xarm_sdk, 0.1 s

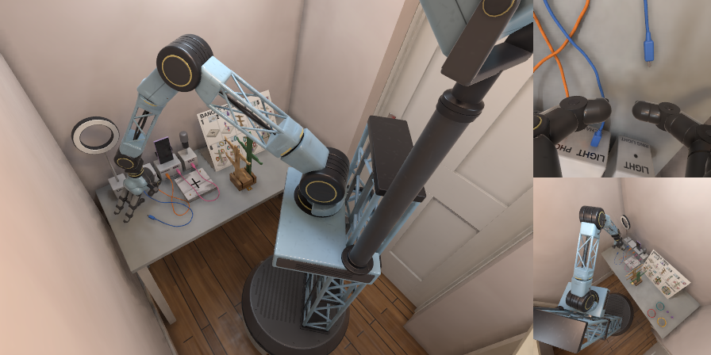R 754 -65 872, 4 -6 -100, 44 90 -3, 21, tips 0 -24 158, 30 123 159, 0 21 160, -30 122 160. Camera 182 620 1902, 6 -66 -74, -98 -16 7
arm.set_servo_cartesian([753.7, -64.7, 871.8, -178.1, 3.3, 153.7])
arm.set_gripper_position(119)
arm.move_thumb(0.0, -23.7, 157.7)
arm.move_index(30.3, 122.9, 158.7)
arm.move_middle(0.0, 21.0, 160.2)
arm.move_ring(-30.3, 121.8, 159.6)

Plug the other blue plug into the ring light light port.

arm.set_servo_cartesian([733.1, -37.4, 864.6, -179.6, 2.8, 160.6])
arm.set_gripper_position(122)
arm.move_thumb(0.0, -23.8, 157.6)
arm.move_index(30.3, 124.9, 156.7)
arm.move_middle(0.0, 21.1, 160.1)
arm.move_ring(-30.3, 125.8, 155.7)
